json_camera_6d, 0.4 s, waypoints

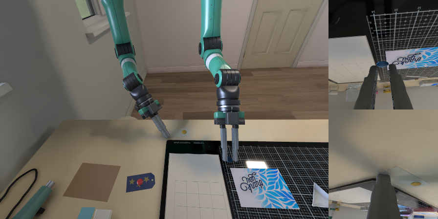R 8 99 597, 53 84 5, 73 -49 48, 0. L 201 145 458, 0 100 -9, 99 -1 -11, 18. Base. Camera 473, -8 -76 -64
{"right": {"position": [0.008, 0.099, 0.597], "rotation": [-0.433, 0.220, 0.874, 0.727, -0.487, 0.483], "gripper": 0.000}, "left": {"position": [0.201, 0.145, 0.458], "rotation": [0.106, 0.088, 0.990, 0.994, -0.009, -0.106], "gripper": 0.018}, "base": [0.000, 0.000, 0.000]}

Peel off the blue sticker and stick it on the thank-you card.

{"right": {"position": [0.008, 0.104, 0.602], "rotation": [-0.439, 0.211, 0.873, 0.728, -0.486, 0.483], "gripper": 0.000}, "left": {"position": [0.268, 0.196, 0.417], "rotation": [-0.008, 0.060, 0.998, 0.992, -0.122, 0.015], "gripper": 0.011}, "base": [0.000, 0.000, 0.000]}
